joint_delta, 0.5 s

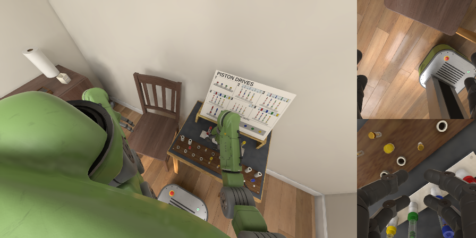R joints -25 5 24 81 124 142 98, 468 -17 107, 0 -1 -100, 62 78 -1, 18, tips 19 -17 147, 18 17 147, -18 17 146, -18 -17 146. L joints 60 -33 81 64 58 -145 118, 259 504 185, 0 0 -100, 51 -86 0, 126, tips 18 74 147, 18 -74 147, -18 -74 147, -18 74 147. Torso joints 769. Base. Camera 95 35 835, 49 26 -84, 47 -88 0

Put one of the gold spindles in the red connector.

R463526425456619331391499i500501500m500500500r500500499 B500500500
